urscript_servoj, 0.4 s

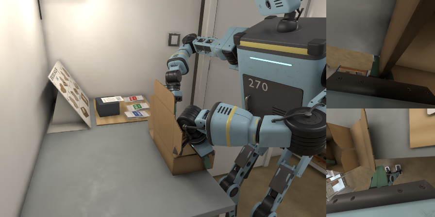R joints 63 95 -75 129 89 -35 37, 328 -347 851, 23 44 -87, -13 -87 -47, 0. L joints 91 8 -88 72 90 -98 53, 433 22 825, -39 10 -91, -22 -97 -1, 9. Torso joints 445. Base. Camera 930 473 1301, -51 -78 -38, -85 53 5
servoj([1.0980, 1.6565, -1.3079, 2.2511, 1.5546, -0.6143, 0.6518]) # right
rq_move(255) # right
servoj([1.5957, 0.1334, -1.5435, 1.2609, 1.5630, -1.7044, 0.9205]) # left
rq_move(234) # left
set_torso([0.445])
set_base([0.000, 0.000, 0.0000])

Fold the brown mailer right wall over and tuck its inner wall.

servoj([1.2349, 1.5031, -1.1110, 2.3219, 1.5488, -1.0699, 0.9729]) # right
rq_move(170) # right
servoj([1.5903, 0.1294, -1.5460, 1.2536, 1.5620, -1.6998, 0.9105]) # left
rq_move(255) # left
set_base([0.000, 0.000, -0.0001])
